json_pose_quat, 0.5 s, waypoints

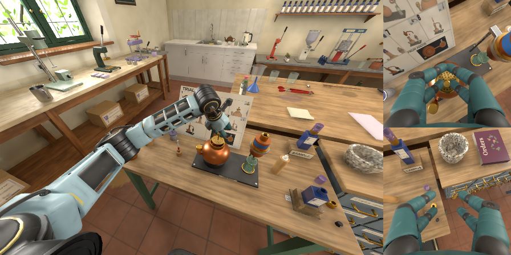R 449 -539 228, 54 -19 -82, -34 -94 0, 39, tips 19 -28 131, 19 28 131, -19 28 131, -19 -28 131. L 565 9 211, 42 -28 -86, -56 -83 0, 0, tips 19 4 130, 19 -7 130, -19 -12 131, -19 12 131. Base. Head 16 41. Camera 134 21 587, 72 21 -66, 27 -96 0
{"right": {"position": [0.449, -0.539, 0.228], "rotation": [0.052, 0.940, -0.164, 0.295], "gripper": 0.039, "thumb": [0.019, -0.028, 0.131], "index": [0.019, 0.028, 0.131], "middle": [-0.019, 0.028, 0.131], "ring": [-0.019, -0.028, 0.131]}, "left": {"position": [0.565, 0.009, 0.211], "rotation": [0.076, 0.922, -0.286, 0.249], "gripper": 0.000, "thumb": [0.019, 0.004, 0.130], "index": [0.019, -0.007, 0.130], "middle": [-0.019, -0.012, 0.131], "ring": [-0.019, 0.012, 0.131]}, "base": [0.000, 0.000, 0.000], "head": [0.278, 0.717]}

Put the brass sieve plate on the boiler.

{"left": {"position": [0.565, 0.009, 0.181], "rotation": [0.079, 0.922, -0.285, 0.251], "thumb": [0.019, -0.004, 0.126], "index": [0.019, 0.007, 0.123], "middle": [-0.019, 0.002, 0.124], "ring": [-0.019, -0.003, 0.124]}, "head": [0.276, 0.717]}
